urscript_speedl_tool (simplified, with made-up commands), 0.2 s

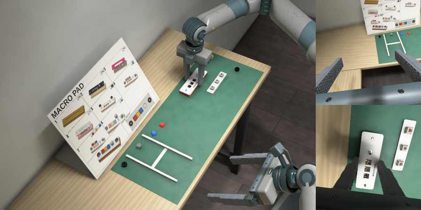R 85 1394 1304, 0 100 0, 85 0 -53, 48. L 131 1102 667, -72 58 37, 50 7 86, 128. Base. Camera 1423, -3 76 64, 100 4 0

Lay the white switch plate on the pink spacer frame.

right: speedl(in_tool([0.000, 0.000, 0.000, 0.00, 0.00, 0.00]), a=5)
right: rq_move(130)
left: speedl(in_tool([0.000, 0.000, 0.000, 0.00, 0.00, 0.00]), a=5)
left: rq_move(0)
set_base([0.000, 0.000, 0.00])
